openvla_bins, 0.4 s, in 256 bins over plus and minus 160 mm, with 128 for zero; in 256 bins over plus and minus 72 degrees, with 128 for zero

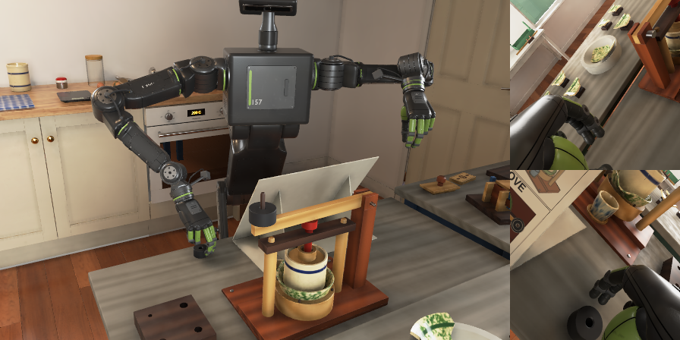R -158 217 1296, -4 93 37, 69 29 -66, 62, tips 15 8 125, 24 85 125, 6 86 126, -10 40 66, -21 40 59. L 437 -84 1270, -4 93 37, -5 -38 93, 32, tips 15 -24 124, 24 -70 125, 7 -71 125, -10 -40 66, -21 -39 59. Base. Camera 1483, 3 -93 -37

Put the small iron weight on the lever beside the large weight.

128 136 131 128 128 128 165 128 124 128 128 130 128 128 129 128 128 128 129 128 127 128 128 128 128 128 128 128 86 128 128 128 128 128 128 128 128 128 128 128 128 128 128 128 128 128 128
